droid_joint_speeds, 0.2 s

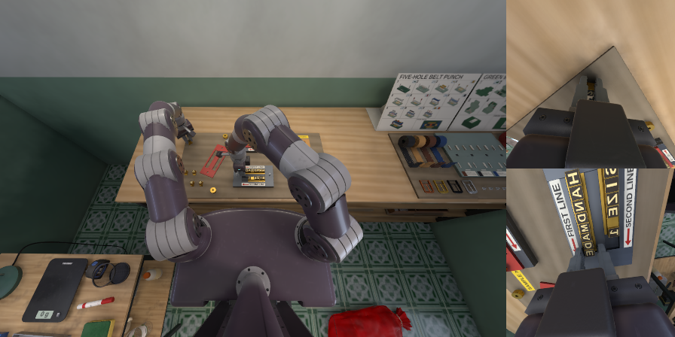R joints -38 39 36 77 -6 30 134, 392 54 45, 0 -7 -100, -100 0 0, 28. L joints 18 71 11 48 -2 47 24, 591 364 34, 5 4 -100, 65 -76 0, 15. Torso joints 737. Base. Head 0 62. Camera 8 2 794, 47 0 -88, 0 -100 0

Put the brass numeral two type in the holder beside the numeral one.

[0.00, -0.15, -0.02, 0.09, 0.01, 0.07, -0.02, 0.70, 0.00, -0.19, 0.02, 0.12, 0.00, 0.05, 0.00, 0.90, 0.001, 0.000, 0.000, 0.00, 0.00, 0.00]
